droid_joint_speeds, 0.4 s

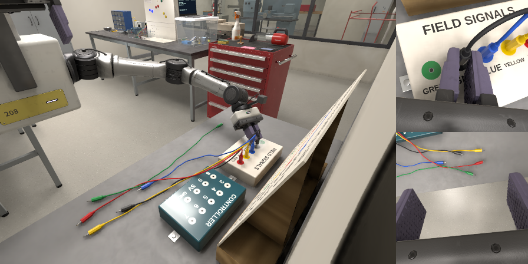R joints 123 14 -81 81 -83 102 -111, 521 -11 429, 42 0 -91, 0 -100 0, 94. L joints 76 56 -79 63 110 -35 -33, 723 468 74, 75 -34 -57, -41 -91 0, 10. Torso joints 254. Camera 961 -95 481, -56 62 -55, 75 67 0

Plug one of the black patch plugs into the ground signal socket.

[0.00, 0.00, 0.00, 0.01, 0.00, 0.00, 0.01, 0.00, 0.10, -0.04, -0.11, -0.05, -0.13, -0.19, 0.15, 1.00, 0.000]
